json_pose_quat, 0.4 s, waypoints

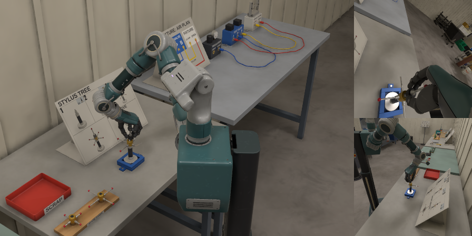R 331 -460 151, -2 -1 -100, -90 -44 2, 16, tips 15 32 124, 24 62 125, 6 65 125, -10 43 56, -22 42 51. Base. Camera 73 1217 1314, 3 -84 -54, -100 -4 1
{"arm": {"position": [0.331, -0.460, 0.151], "rotation": [0.008, 0.850, -0.527, -0.007], "gripper": 0.016, "thumb": [0.015, 0.032, 0.124], "index": [0.024, 0.062, 0.125], "middle": [0.006, 0.065, 0.125], "ring": [-0.010, 0.043, 0.056], "little": [-0.022, 0.042, 0.051]}, "base": [0.000, 0.000, 0.000]}

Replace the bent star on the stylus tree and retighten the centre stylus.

{"arm": {"position": [0.328, -0.464, 0.166], "rotation": [0.007, 0.845, -0.535, -0.008], "gripper": 0.002, "thumb": [0.014, 0.040, 0.122], "index": [0.023, 0.060, 0.125], "middle": [0.006, 0.059, 0.123], "ring": [-0.011, 0.043, 0.056], "little": [-0.021, 0.041, 0.051]}}
